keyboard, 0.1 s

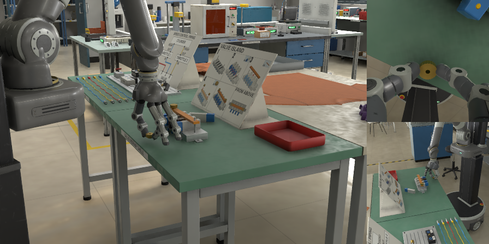R -117 450 1404, 0 100 -1, 78 0 -63, 21, tips 0 -23 176, 30 95 176, 0 21 178, -30 95 176. Camera 1289, 0 29 96, 100 1 0

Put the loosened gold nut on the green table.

> f4 x14 thumb 0 -4 1 middle 0 7 2
